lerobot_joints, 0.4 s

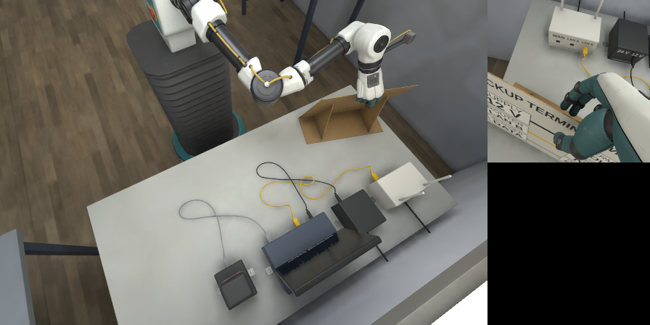R joints 21 69 92 47 -98 110, 440 -631 1035, 41 22 -89, -23 -92 -33, 31, tips 15 24 124, 24 70 125, 6 70 125, -10 40 66, -22 39 60. Torso joints 342. Base. Camera -219 -873 1682, 20 33 -92, 87 -50 1
{"j1.pos": 21.0, "j2.pos": 68.8, "j3.pos": 91.5, "j4.pos": 46.6, "j5.pos": -97.5, "j6.pos": 109.7, "grip.pos": 32, "thumb_x.pos": 15.0, "thumb_y.pos": 24.0, "thumb_z.pos": 124.4, "index_x.pos": 24.1, "index_y.pos": 70.2, "index_z.pos": 125.2, "middle_x.pos": 6.0, "middle_y.pos": 69.9, "middle_z.pos": 125.4, "ring_x.pos": -10.2, "ring_y.pos": 40.4, "ring_z.pos": 66.0, "little_x.pos": -21.8, "little_y.pos": 39.1, "little_z.pos": 59.6, "t1.pos": 341.9, "forward.pos": 0.0, "left.pos": 0.0, "turn_left.pos": 0.0}

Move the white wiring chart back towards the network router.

{"j1.pos": 21.1, "j2.pos": 68.8, "j3.pos": 91.5, "j4.pos": 46.5, "j5.pos": -97.6, "j6.pos": 109.7, "grip.pos": 19, "thumb_x.pos": 15.1, "thumb_y.pos": 30.7, "thumb_z.pos": 124.4, "index_x.pos": 24.2, "index_y.pos": 62.4, "index_z.pos": 125.3, "middle_x.pos": 6.0, "middle_y.pos": 62.0, "middle_z.pos": 125.5, "ring_x.pos": -10.2, "ring_y.pos": 40.4, "ring_z.pos": 66.1, "little_x.pos": -21.5, "little_y.pos": 39.1, "little_z.pos": 59.6, "t1.pos": 341.9, "forward.pos": 0.0, "left.pos": -0.1, "turn_left.pos": 0.0}
